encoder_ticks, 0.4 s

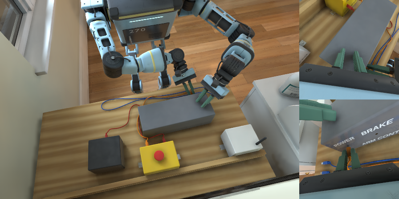R joints 111 -5 -100 95 -153 79 117, 511 165 53, 73 27 -62, 6 -94 -34, 12. L joints 94 44 -53 94 -93 72 -24, 604 176 116, 27 -56 -78, -90 -43 -1, 25. Torso joints 361. Base. Camera 989 -84 869, -51 3 -86, 16 98 -6
3308,1989,908,3134,313,2945,3381,12,3112,2550,1441,3120,986,2867,1777,25,361,0,0,2048

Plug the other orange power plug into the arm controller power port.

3308,1991,912,3106,317,2923,3364,0,3103,2542,1426,3108,971,2865,1772,25,360,0,0,2048
